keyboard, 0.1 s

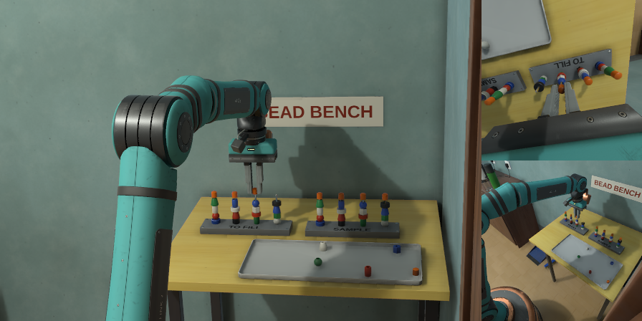R 0 648 1803, 0 100 0, -98 0 18, 12. Camera 757, -2 30 95, 100 5 0

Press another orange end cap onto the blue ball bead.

> f4 x10
